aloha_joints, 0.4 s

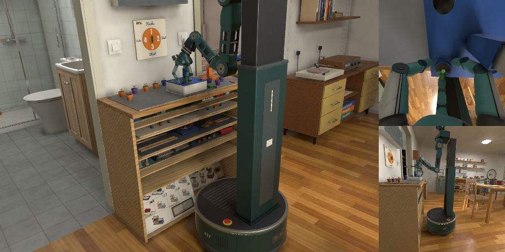R joints -1 -2 130 36 -101 136, 370 71 910, 1 3 -100, -50 -87 -3, 48, tips 0 -32 152, 28 16 152, -28 16 152. Torso joints 713. Base. Camera -976 1150 1307, 72 -59 -37, -65 -76 -4
[-0.009, -0.030, 2.261, 0.632, -1.767, 2.381, 0.32, 0.000, -0.032, 0.152, 0.028, 0.016, 0.152, -0.028, 0.016, 0.152, 0.713, 0.000, 0.000, 0.000]

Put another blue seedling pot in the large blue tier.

[-0.018, 0.026, 2.343, 0.649, -1.877, 2.450, 0.46, 0.000, -0.042, 0.152, 0.037, 0.021, 0.152, -0.036, 0.021, 0.152, 0.713, 0.000, 0.000, 0.000]
